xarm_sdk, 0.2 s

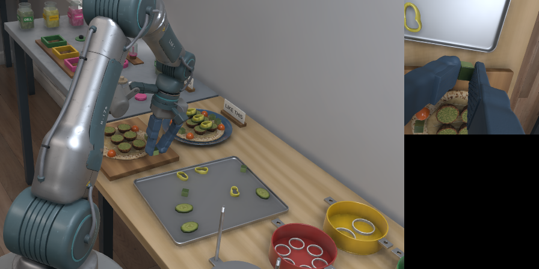R 497 197 91, -20 9 -98, -87 44 22, 15. Base. Camera -392 -594 868, 70 50 -52, 62 -78 9
arm.set_servo_cartesian([497.4, 196.8, 91.0, 167.5, -0.7, -116.4])
arm.set_gripper_position(141)
base.move(0.0, 0.0, 0.0)

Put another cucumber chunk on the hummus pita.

arm.set_servo_cartesian([533.6, 245.3, 90.5, 167.7, -0.3, -114.3])
arm.set_gripper_position(107)
base.move(-0.1, -0.1, 0.0)
